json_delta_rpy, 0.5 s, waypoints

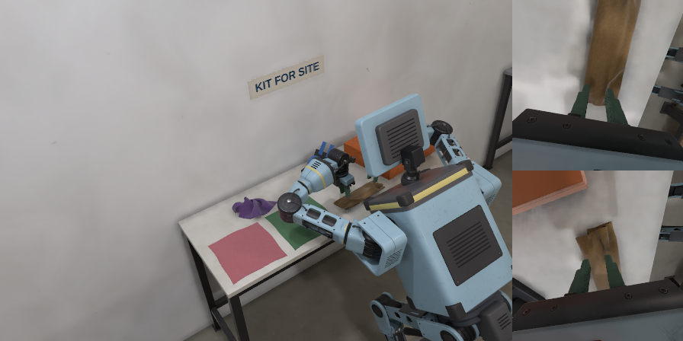R 453 -80 59, -1 19 -98, -100 -4 0, 27. L 448 87 59, 1 -18 -98, -100 -1 -1, 28. Base. Camera -668 1016 1213, 75 -34 -56, -49 -86 -13

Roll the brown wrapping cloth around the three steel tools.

{"right": {"position": {"x": 5.4, "y": -0.8, "z": -21.2}, "rotation": {"roll": 0.2, "pitch": 0.0, "yaw": 0.0}, "grip": 0.21}, "left": {"position": {"x": 3.5, "y": -0.6, "z": -18.7}, "rotation": {"roll": 0.0, "pitch": 0.0, "yaw": 0.5}, "grip": 0.21}}
